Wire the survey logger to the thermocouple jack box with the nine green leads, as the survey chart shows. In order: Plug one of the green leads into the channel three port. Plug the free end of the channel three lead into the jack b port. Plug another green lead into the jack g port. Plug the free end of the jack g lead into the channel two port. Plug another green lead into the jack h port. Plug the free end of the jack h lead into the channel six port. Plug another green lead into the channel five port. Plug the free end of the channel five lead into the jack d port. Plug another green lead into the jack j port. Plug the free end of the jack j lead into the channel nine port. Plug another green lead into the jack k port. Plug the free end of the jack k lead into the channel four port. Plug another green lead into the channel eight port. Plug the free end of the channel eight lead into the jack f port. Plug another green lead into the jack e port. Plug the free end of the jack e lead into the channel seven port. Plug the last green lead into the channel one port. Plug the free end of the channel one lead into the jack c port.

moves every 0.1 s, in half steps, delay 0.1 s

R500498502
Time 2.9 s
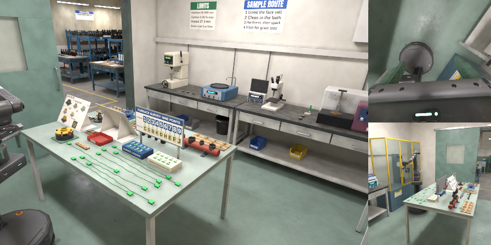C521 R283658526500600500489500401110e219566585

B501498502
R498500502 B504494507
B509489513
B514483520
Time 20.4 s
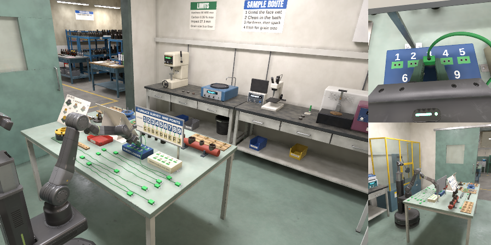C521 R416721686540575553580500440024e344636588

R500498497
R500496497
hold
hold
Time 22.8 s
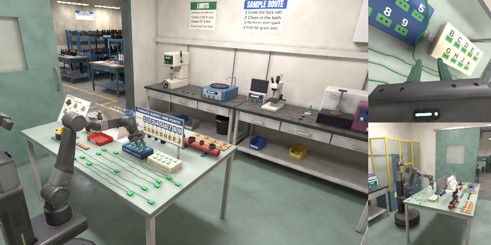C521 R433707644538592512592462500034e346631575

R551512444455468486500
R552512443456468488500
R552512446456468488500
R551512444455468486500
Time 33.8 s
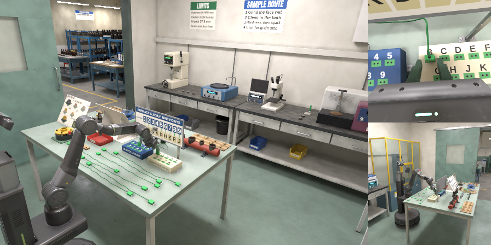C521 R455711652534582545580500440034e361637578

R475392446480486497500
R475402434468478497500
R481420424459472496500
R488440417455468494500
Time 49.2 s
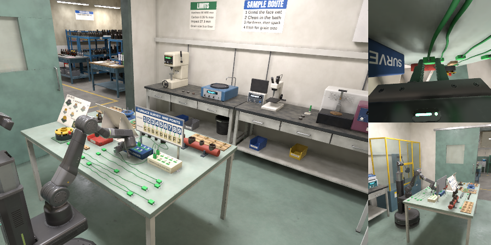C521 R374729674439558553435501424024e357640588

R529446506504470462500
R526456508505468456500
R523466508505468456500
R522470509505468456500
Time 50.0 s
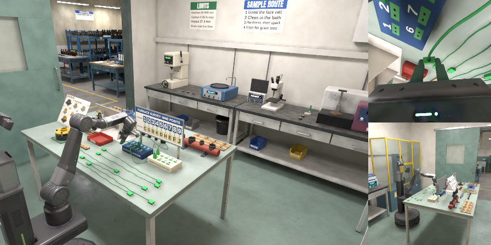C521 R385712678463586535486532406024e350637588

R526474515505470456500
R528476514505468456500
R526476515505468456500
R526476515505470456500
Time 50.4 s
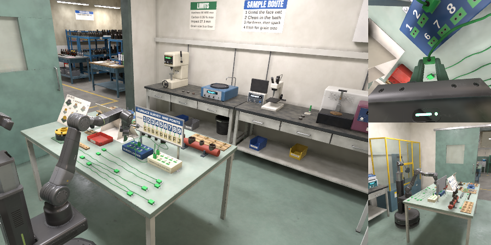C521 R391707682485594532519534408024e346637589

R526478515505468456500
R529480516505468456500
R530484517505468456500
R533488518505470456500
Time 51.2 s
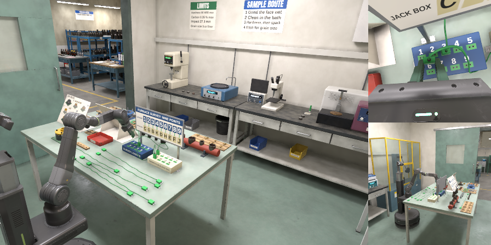C521 R405703690528587541573508432024e340636589

R517558512503484478500
R509552506
R503536500
hold
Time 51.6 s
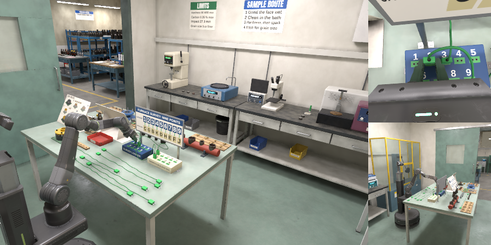C521 R408715692535582545580500440024e341637591

hold
hold
R499502498
R499508498
R499512498
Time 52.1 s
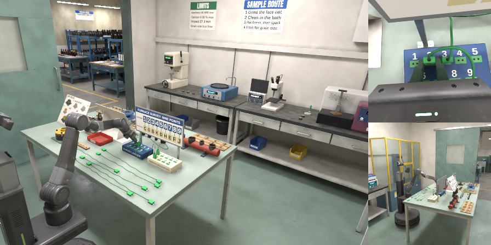C521 R408716692535582545580500440024e341638592

R500516497
R500518497
R499522498
R499528498
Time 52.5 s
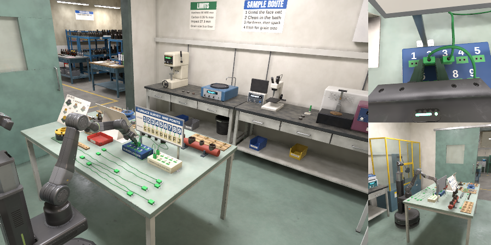C521 R408719692535582546580500440024e342638592

R499528498
R499526498
R499516498
R499508498
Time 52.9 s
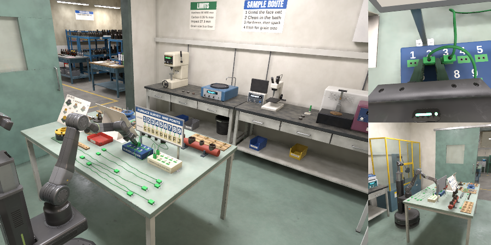C521 R408721692536581546580500440024e342638593

R499498498
R499496498
hold
hold
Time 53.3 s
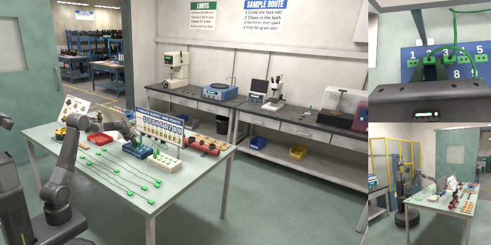C521 R408721693535582545580499439024e342639593

hold
R498496497501500502510
hold
hold
hold
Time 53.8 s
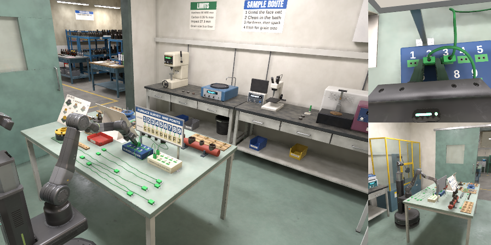C521 R408721692534582545580500440032e342638593

R499494496
R491474484
R480448467
R480428443496498498500
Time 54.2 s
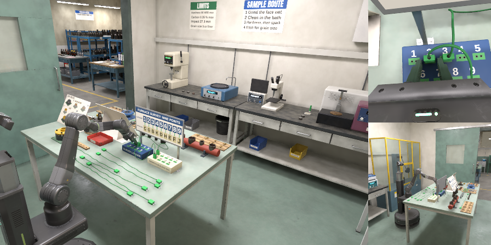C521 R406717690534582545580500440034e341637591

R487426422489494498500
R508444407478484497500
R527466402466476498500
R539488408458472497500
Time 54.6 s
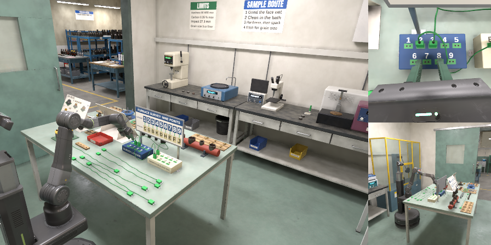C521 R406704674533586539584492447034e337630578

R542500419456470495500
R544508425456470495500
R546512428455470494500
R547516430454470495500
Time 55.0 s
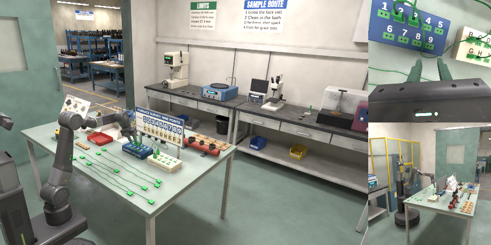C521 R414704657529594517593476471034e340630576

R547516430454470495500
R547514430456470495500
R544514429456470495500
R546516431455470494500
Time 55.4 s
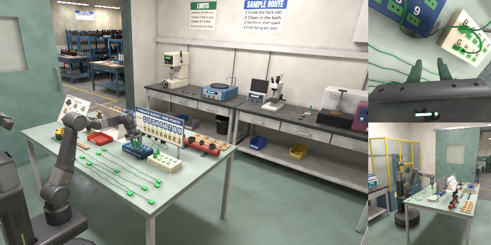C521 R424707642531595493595469502034e345632579

R546516431455470494500
R546516431456470495500
R544512429458470494500
R544514429457470492500
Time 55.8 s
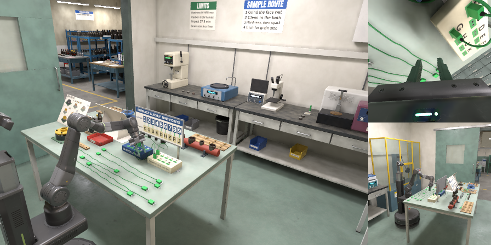C521 R434711627539587471590471533034e349634581

R546514431455470494500
R544516432456470495500
R544516429458472494500
R550518423458472494500
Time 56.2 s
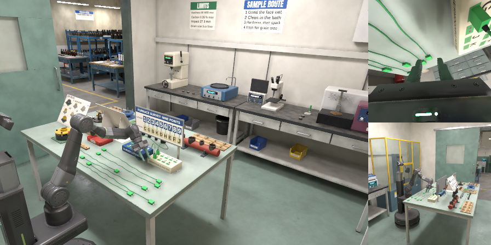C521 R444714613550574455578483560034e353636581

R554522419460472493500
R554528419469478496500
R548534427480486497500
R538538447490492497500
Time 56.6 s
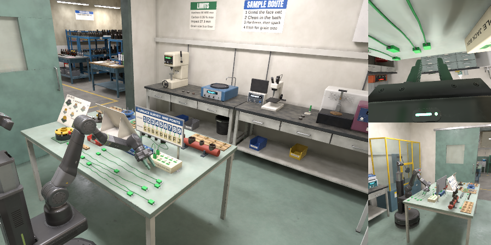C521 R456720596561559448566498575034e359637579

R523538468
R511524484
hold
hold
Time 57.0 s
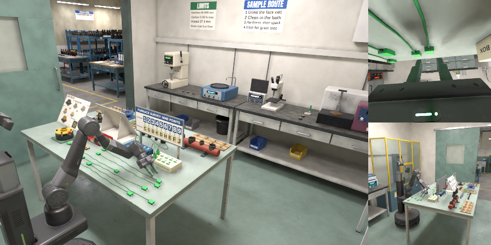C521 R461726590563557448564500577034e364639578

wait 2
R515518486
R532536473500502500500
R534540472
R522532479
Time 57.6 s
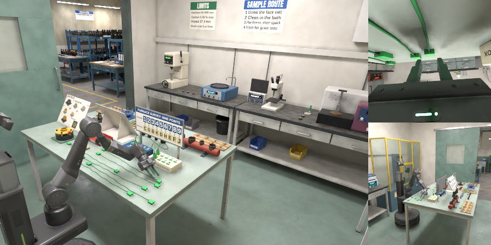C521 R464730587563557447564500577034e368641578

R510518487
hold
hold
hold
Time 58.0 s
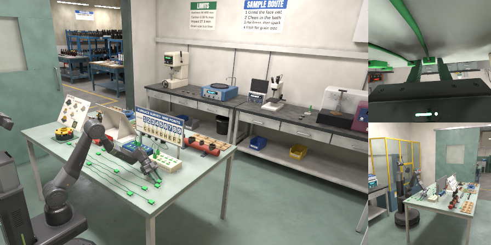C521 R467735584563557447565500576034e372643578

hold
R497498500500500500466
hold
hold
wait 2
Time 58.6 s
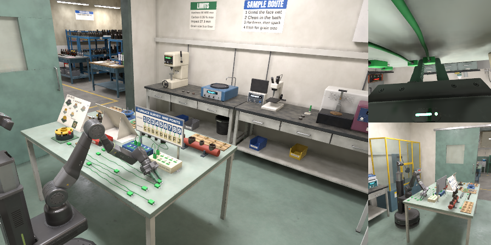C521 R467735584563557447564500576024e372643578

hold
R498492501
R493468508
R486442515504502499500
R483432528518512501500
R484436539534524505500
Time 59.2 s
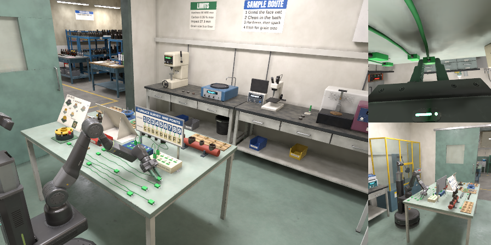C521 R466729586562558448565499576024e368640577

R488450541542530506500
R492460539544530505500
R492468536544530505500
R494470535544530505500
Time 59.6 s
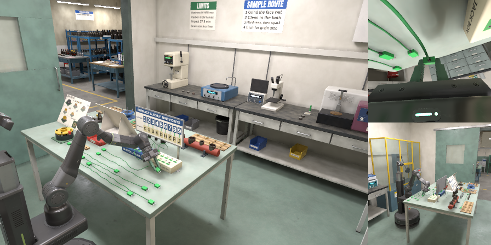C521 R464718594551574455579482559024e364638576

R494472535542530506500
R494472535542530506500
R493472538544530505500
R494474539544530505500
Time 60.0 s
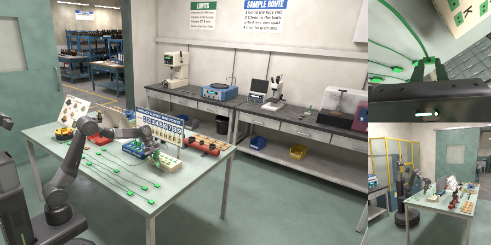C521 R463712602539587471590471532024e363637575

R496476538544530505500
R496476538544530505500
R494476539544530505500
R494478539544530505500
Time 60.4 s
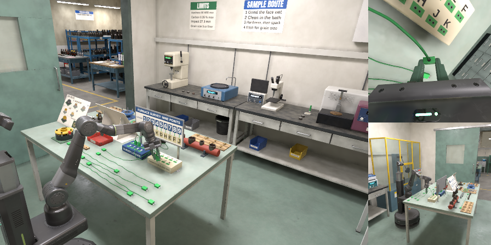C521 R462707611532595492595468501024e363636572

R494480539544530505500
R496482541545530504500
R494486542544528505500
R495490544544528505500
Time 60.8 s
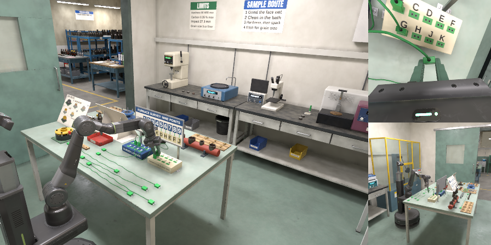C521 R461703620530594516592476470024e362634569

R495500546544530505500
R496512548542530503500
R498538541534524502500
R501558532524516502500
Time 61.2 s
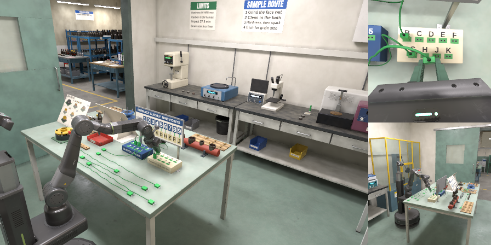C521 R461703630533586538584493446024e360633568

R503560518
R500544507504502499500
R498522501
hold
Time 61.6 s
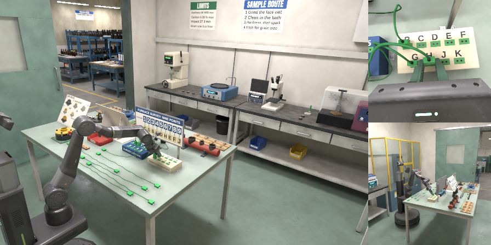C521 R462715634535582545579500439024e362635570

hold
hold
R497502500
R496506498
R497512500
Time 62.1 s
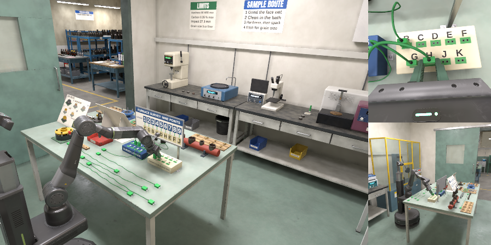C521 R461716634535582545579500439024e362635570

R497516500
R497520500
R499524498
R499526498
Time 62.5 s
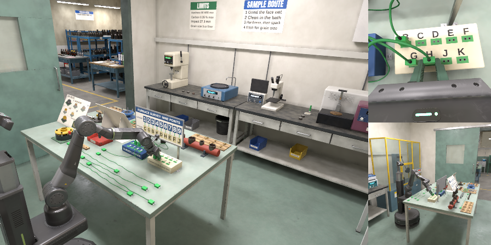C521 R461719634536581546579500439024e363635570

R499528498
R499526498
hold
R499508498
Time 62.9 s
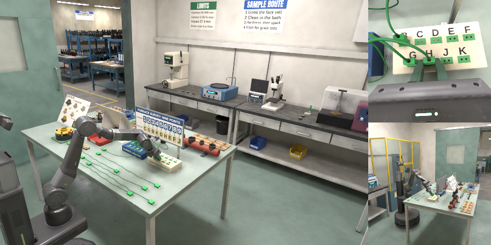C521 R461721634536581547579500439024e364635571

R499500498
R497498500
hold
R498496497
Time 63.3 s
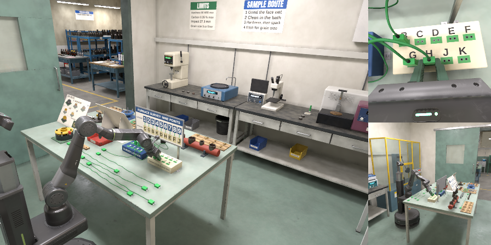C521 R461721634535582546579500439024e364636571

hold
R498496497498500501510
hold
hold
hold
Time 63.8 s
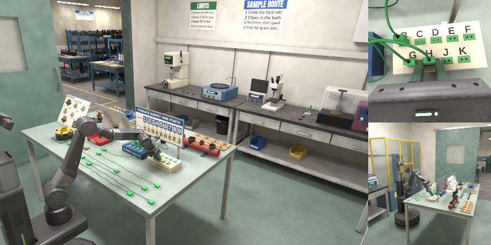C521 R461721634535582545579500439024e364636571

hold
hold
R496494498
R488474487
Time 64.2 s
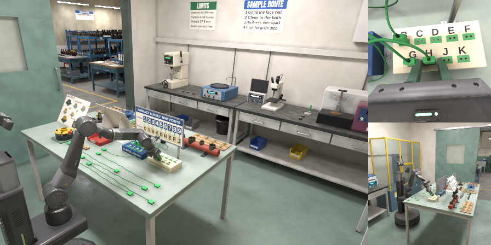C521 R461721634535582545579500439034e364636571

R472448473
R449426468500502503500
R426422475500508510500
R406442498498516524500
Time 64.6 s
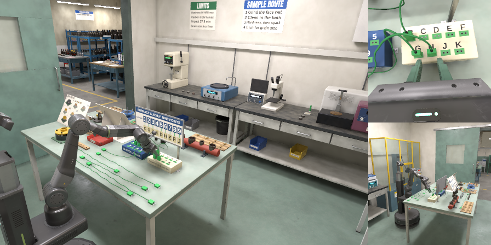C521 R454709629534583545578501438034e356631565

R396468521496524535500
R402492536494530542500
R413504540494532545500
R420512543494532545500
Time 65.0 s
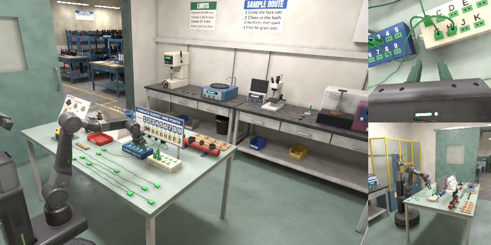C521 R433703633520591537563517424034e346627562

R422514543496532545500
R422514543496532545500
R422514543495530546500
R424514545495530546500
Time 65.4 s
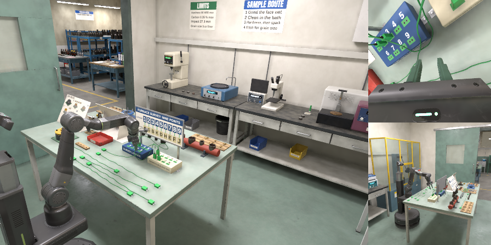C521 R417706643497595532535531412034e347629567

R424516545496532545500
R422514543495532544500
R424514542495532544500
R422514543496532545500
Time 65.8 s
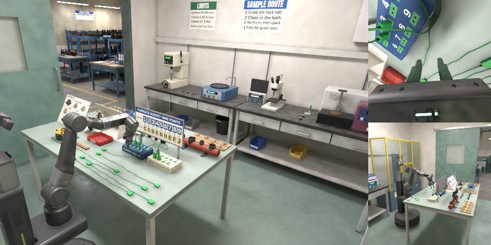C521 R401709652474591532503533406034e348631573

R424514542496532545500
R424514542496532545500
R425514544496532545500
R425514544496532545500
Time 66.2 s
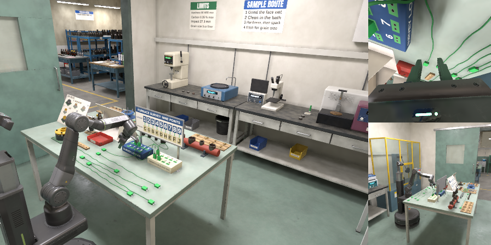C521 R385712662454581537470526408034e349632577

R424516545496532545500
R416518548495530544500
R410522550496530541500
R411528552498524531500
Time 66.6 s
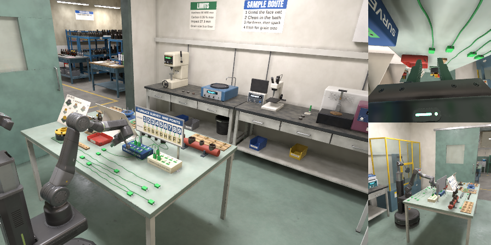C521 R367716672440565547444508417034e348634580

R419534546500516520500
R441540534500508510500
R464540522
R483526510501500502500
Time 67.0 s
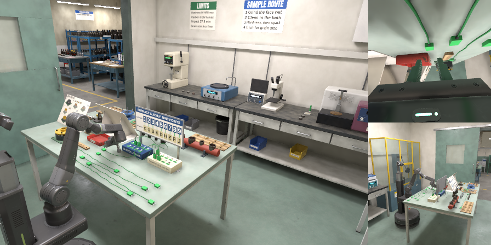C521 R353724681437558552436500423034e346635585

hold
hold
hold
R484518512
R468536527
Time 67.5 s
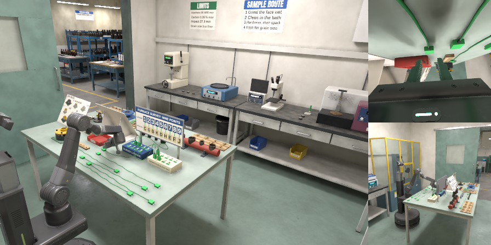C521 R351726682437557552436500423034e346636588

R466542528
R476532518
R488516507
R496504501
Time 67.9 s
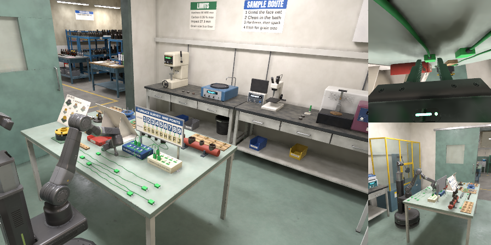C521 R345734687437557552436500423034e345640594

hold
hold
R499498498500500500466
hold
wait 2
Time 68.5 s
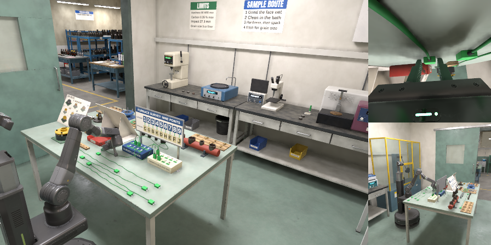C521 R345735687437557552436500423034e345640594

hold
hold
R505482494
R514454489500498497500
R525434486502490489500
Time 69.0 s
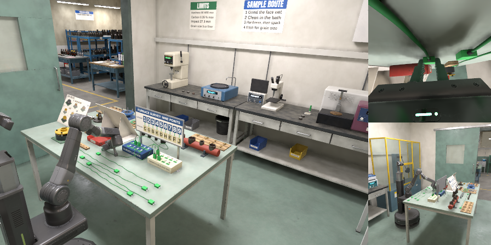C521 R345734687437557552436500423024e345640593

R538432487502480473500
R543444490504472462500
R538456494505470456500
R535466496505468456500
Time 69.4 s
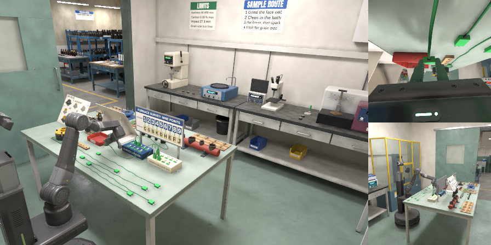C521 R352721685441567546447511416024e343636588

R535468496505468456500
R536472495505468456500
R536472495506468455500
R536474495506468455500
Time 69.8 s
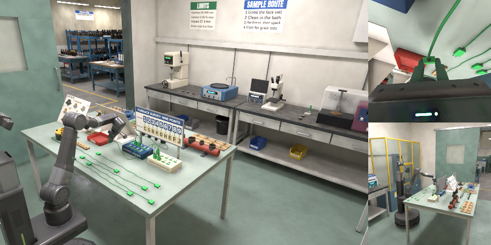C521 R360714684456582536475527407024e340635587

R538474497505470456500
R538476497505470456500
R540476497505468456500
R540476497505468456500
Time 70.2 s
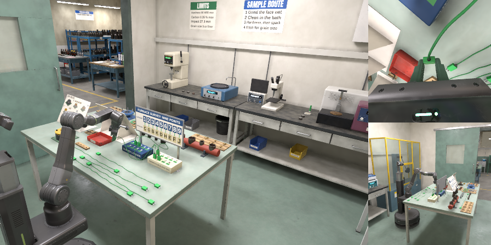C521 R368709684476592531507534406024e337634586

R540478497505470456500
R539480496506470455500
R542482496506468455500
R543482498505468456500
